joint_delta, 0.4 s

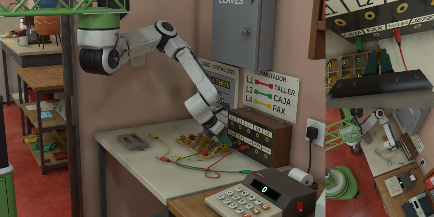R joints -26 100 127 115 -33 -57 69, 825 -109 55, 65 -8 -76, -12 -99 0, 12. Torso joints 426. Base. Camera -307 -1335 664, 54 80 -27, 83 -56 0

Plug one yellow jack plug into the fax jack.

R507504505458481543527488 B500500500
